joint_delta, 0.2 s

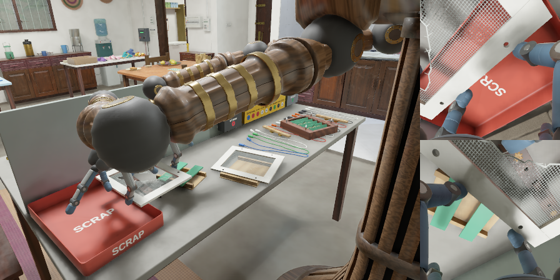R joints -18 81 -96 57 85 -81 73, 630 316 908, 1 -3 -100, 100 6 0, 90, tips 0 -54 179, 146 0 157, 0 55 179, -146 0 158. L joints 83 80 -100 107 75 -83 29, 564 543 908, 1 2 -100, -100 -6 -1, 90, tips 0 55 179, 146 0 157, 0 -55 178, -146 0 157. Torso joints 362. Base. Camera -169 862 1397, 65 -65 -39, -71 -70 -3

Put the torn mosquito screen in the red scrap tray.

R497499501497500502503499t500500500i500500500m502500500 L500499500500502501496483t500492498i494500504m500513497r505500505 B500504500
